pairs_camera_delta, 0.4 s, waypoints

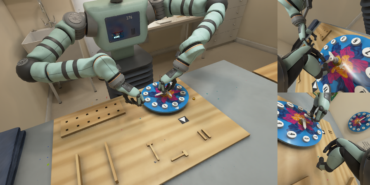R -16 52 601, 11 77 63, 89 21 -41, 9, tips 14 24 91, 15 55 92, 5 37 62. L 124 -2 641, 11 78 62, 91 -33 25, 0, tips 15 -29 91, 16 -46 92, 5 -37 55. Base. Camera 480, -10 -78 -62

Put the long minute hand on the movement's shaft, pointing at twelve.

R: position x=+0 y=+0 z=+0 grip=+1 thumb thumb_x=+0 thumb_y=+0 thumb_z=+0 index index_x=+0 index_y=+0 index_z=-1 middle middle_x=+0 middle_y=+0 middle_z=+0 | L: position x=+1 y=+4 z=+3 rotation rx=+2.7 ry=-3.6 rz=-7.0 thumb thumb_x=+0 thumb_y=-4 thumb_z=-2 index index_x=+1 index_y=+4 index_z=-2 middle middle_x=+0 middle_y=+0 middle_z=+0 | base forward=+0 left=+0 turn_left=+0.0
